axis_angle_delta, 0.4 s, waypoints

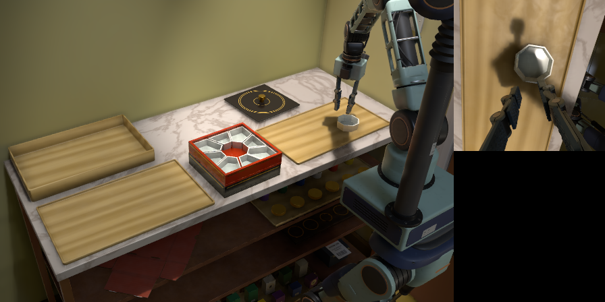R 483 -213 922, 0 1 -100, -90 -43 0, 32. Base. Camera -617 995 1830, 69 -44 -58, -54 -84 1

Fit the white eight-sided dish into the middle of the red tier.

position: -0.3 -3.4 -2.5; rotation: -0.50 0.19 -0.84 1.3
base: 0.0 0.0 0.0
